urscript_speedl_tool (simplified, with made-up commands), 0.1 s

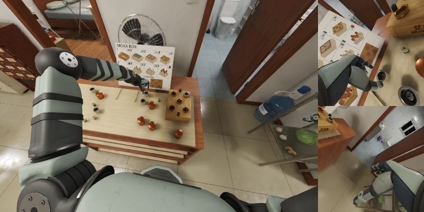R 506 326 127, 1 100 1, 23 -1 97, 81, tips 13 -10 103, 18 89 104, 3 90 105, -11 90 102. L -92 538 522, 0 100 1, -55 0 -83, 29, tips 13 -11 104, 13 -68 106, 5 -36 62, -9 -34 55. Base. Head 11 54. Camera 613, 0 81 58, 100 0 0

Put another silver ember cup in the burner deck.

right: speedl(in_tool([0.000, 0.000, 0.000, 0.00, 0.00, 0.00]), a=5)
right: rq_move(0)
right: set_thumb([0.000, 0.000, 0.000])
right: set_index([0.000, 0.000, 0.000])
right: set_middle([0.000, 0.000, 0.000])
right: set_ring([0.000, 0.000, 0.000])
left: speedl(in_tool([-0.002, 0.001, 0.039, 0.00, 0.00, 0.00]), a=5)
left: rq_move(163)
left: set_thumb([0.000, 0.000, 0.000])
left: set_index([0.000, 0.000, 0.000])
left: set_middle([0.000, 0.000, 0.000])
left: set_ring([0.000, 0.000, 0.000])
set_base([0.000, 0.000, 0.00])
set_head([0.00, 0.00])
